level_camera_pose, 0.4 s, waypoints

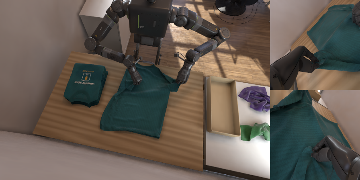R 14 1051 538, 0 100 0, 59 0 -81, 0, tips 16 41 125, 20 53 126, 2 48 126, -13 47 122, -27 49 109. L 318 953 493, 0 100 0, 44 0 90, 0, tips 16 -38 125, 22 -52 126, 8 -49 127, -12 -47 122, -28 -49 109. Base. Camera 1070, -1 92 40, 100 1 0
R503763385500600500559500419000t500500500i500500500m500500500r500500500l500500500 L579738373500600500544500590000t500500500i500500500m500500500r500500500l500500500 B500500500

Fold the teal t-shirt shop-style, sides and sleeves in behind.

R504760385500600500557500418000t505539478i499477489m503490493r500501500l500501500 Lt504461479i497524489m496512493 B501500500
